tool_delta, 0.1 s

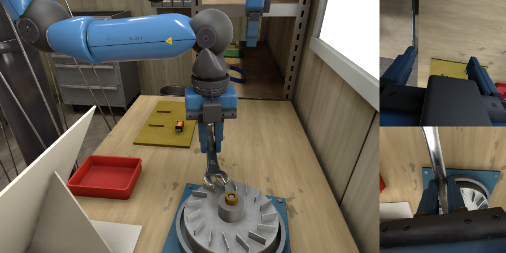R 37 302 440, 2 100 0, 100 -2 0, 19. L 192 171 840, 0 100 0, -16 0 -99, 94. Base. Camera 424, -1 50 86, 100 2 0

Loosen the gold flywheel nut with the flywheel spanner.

R500514515499500500481 L499500500 B500500500
